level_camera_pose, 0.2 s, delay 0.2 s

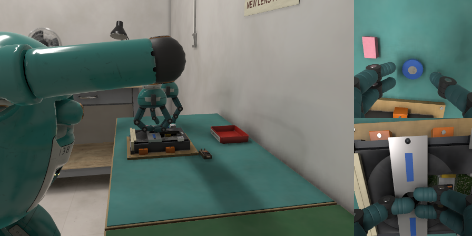R -76 278 862, 1 100 0, 98 -1 18, 0, tips 0 -7 124, 12 9 127, -12 9 127. L -45 280 1038, -5 100 0, 98 5 17, 46, tips 0 32 145, 12 -31 147, -12 -31 147. Base. Camera 324, 0 26 97, 100 0 0
R481570465501600500598499518000t500500500i500500500m500500500 L489570510495600500598505517046t500500500i500500500m500500500 B500500500

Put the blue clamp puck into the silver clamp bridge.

R481569465501600500598499518015t500485507i500512504m500511504 L489570509495600500598505517046
